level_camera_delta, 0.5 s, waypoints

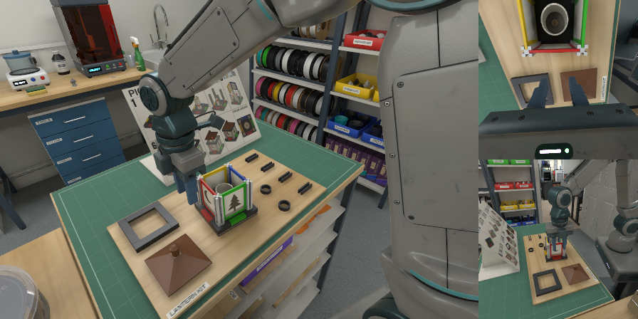R -122 361 399, 0 100 0, 64 0 -77, 36. Camera 492, -1 57 82, 100 2 0

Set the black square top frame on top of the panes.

R420565480500494500500
